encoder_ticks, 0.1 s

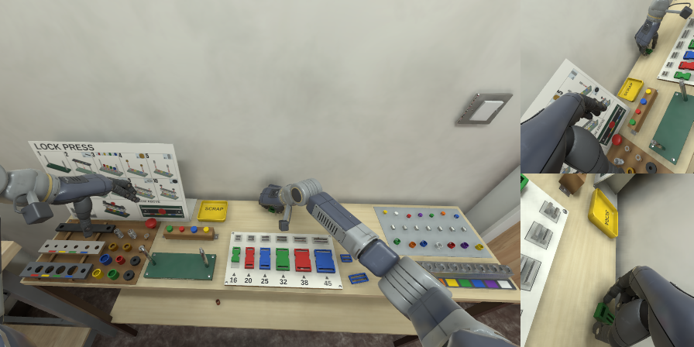R joints 15 46 -62 59 49 -47 -43, 611 -15 816, 28 -12 -95, 38 92 0, 18, tips 15 23 124, 15 70 126, 7 43 75, -9 40 66, -21 39 59. L joints 79 50 -45 107 71 -102 -25, 408 367 1044, 0 0 -100, -87 50 0, 96, tips 15 12 123, 21 -106 124, 4 -106 125, -13 -107 122, -28 -104 102. Torso joints 616. Base. Camera 115 5 1481, 71 3 -70, 5 -100 0
2218,2575,1345,2720,2609,1516,1554,18,15,23,124,15,70,126,7,43,75,-9,40,66,-21,39,59,2943,2615,1535,3263,2856,884,1759,96,15,12,123,21,-106,124,4,-106,125,-13,-107,122,-28,-104,102,616,0,0,2048

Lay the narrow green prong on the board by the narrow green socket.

2219,2574,1346,2719,2610,1517,1552,17,15,26,124,15,67,126,7,43,75,-10,40,66,-21,39,59,2943,2615,1535,3263,2856,884,1759,96,15,12,123,21,-106,124,4,-106,125,-13,-107,122,-28,-104,102,616,0,0,2048
